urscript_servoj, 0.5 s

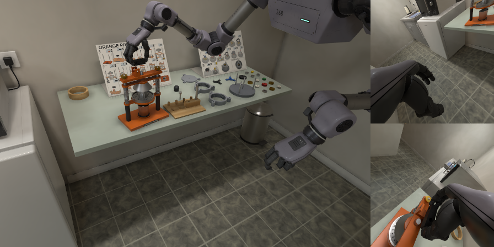R joints 17 26 108 34 -86 -8, 540 -360 1092, 1 -1 -100, 95 31 0, 55, tips 15 10 124, 23 80 126, 5 80 125, -12 42 56, -28 39 51. L joints -48 12 139 15 -60 5, 200 256 947, -14 -15 -98, -99 10 12, 59, tips 15 -9 124, 24 -84 125, 5 -84 126, -11 -40 66, -27 -37 60. Torso joints 690. Base. Camera 713 649 1479, -31 -75 -58, -94 35 6
servoj([0.2946, 0.4497, 1.8912, 0.6004, -1.5038, -0.1381]) # right
rq_move(110) # right
set_thumb([0.015, 0.010, 0.124]) # right
set_index([0.023, 0.080, 0.126]) # right
set_middle([0.005, 0.080, 0.125]) # right
set_ring([-0.012, 0.042, 0.056]) # right
set_little([-0.028, 0.039, 0.051]) # right
servoj([-0.8392, 0.2037, 2.4268, 0.2591, -1.0460, 0.0837]) # left
rq_move(97) # left
set_thumb([0.015, -0.009, 0.124]) # left
set_index([0.024, -0.084, 0.125]) # left
set_middle([0.005, -0.084, 0.126]) # left
set_ring([-0.011, -0.040, 0.066]) # left
set_little([-0.027, -0.037, 0.060]) # left
set_torso([0.690])
set_base([0.000, 0.000, 0.0000])

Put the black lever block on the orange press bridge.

servoj([0.3071, 0.4270, 1.8770, 0.6105, -1.5153, -0.1736]) # right
rq_move(149) # right
set_thumb([0.018, 0.033, 0.121]) # right
set_index([0.022, 0.068, 0.123]) # right
set_middle([0.005, 0.068, 0.122]) # right
set_ring([-0.012, 0.043, 0.055]) # right
set_little([-0.028, 0.040, 0.051]) # right
servoj([-0.8388, 0.2046, 2.4265, 0.2609, -1.0457, 0.0842]) # left
set_thumb([0.015, -0.010, 0.124]) # left
set_ring([-0.012, -0.041, 0.065]) # left
set_little([-0.027, -0.037, 0.059]) # left
